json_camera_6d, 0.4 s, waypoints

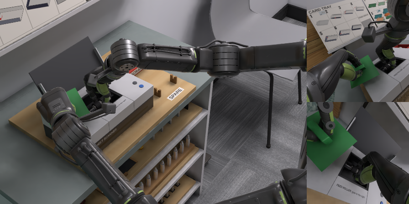R -154 1 1302, 4 77 64, -78 -37 50, 7, tips 15 32 124, 15 62 125, 7 45 63, -10 44 56, -22 42 51. L -228 17 1168, -8 21 97, 50 85 -14, 9, tips 15 -36 124, 23 -60 125, 6 -59 126, -10 -44 56, -22 -42 51. Base. Camera 952, 0 -75 -66
{"right": {"position": [-0.154, 0.001, 1.302], "rotation": [-0.626, 0.520, -0.582, -0.779, -0.373, 0.504], "gripper": 0.007, "thumb": [0.015, 0.032, 0.124], "index": [0.015, 0.062, 0.125], "middle": [0.007, 0.045, 0.063], "ring": [-0.010, 0.044, 0.056], "little": [-0.022, 0.042, 0.051]}, "left": {"position": [-0.228, 0.017, 1.168], "rotation": [0.862, -0.477, 0.172, 0.501, 0.853, -0.144], "gripper": 0.009, "thumb": [0.015, -0.036, 0.124], "index": [0.023, -0.060, 0.125], "middle": [0.006, -0.059, 0.126], "ring": [-0.010, -0.044, 0.056], "little": [-0.022, -0.042, 0.051]}, "base": [0.000, 0.000, 0.000]}

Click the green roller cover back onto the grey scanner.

{"right": {"position": [-0.154, 0.006, 1.306], "rotation": [-0.626, 0.520, -0.582, -0.779, -0.373, 0.505], "gripper": 0.000, "thumb": [0.017, 0.047, 0.120], "index": [0.018, 0.047, 0.120], "middle": [0.007, 0.045, 0.063], "ring": [-0.010, 0.044, 0.055], "little": [-0.021, 0.041, 0.051]}, "left": {"position": [-0.228, 0.017, 1.167], "rotation": [0.862, -0.477, 0.172, 0.501, 0.853, -0.144], "gripper": 0.000, "thumb": [0.016, -0.052, 0.119], "index": [0.022, -0.053, 0.123], "middle": [0.006, -0.052, 0.122], "ring": [-0.010, -0.044, 0.055], "little": [-0.022, -0.042, 0.051]}, "base": [0.000, 0.000, 0.000]}
